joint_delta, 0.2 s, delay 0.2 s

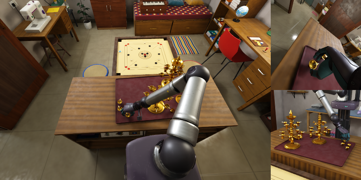R joints 31 82 38 109 124 3 136, 411 166 830, 2 7 -100, 23 97 7, 41, tips 15 19 124, 24 75 125, 6 75 125, -10 40 66, -22 39 59. Torso joints 842. Base. Head -6 54. Camera 15 146 1717, 58 -6 -81, -10 -100 0

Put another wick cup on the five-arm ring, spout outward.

R495530489477492508492492t500504500i500495500m501496500r500499500l500500500 B500500500 E500500
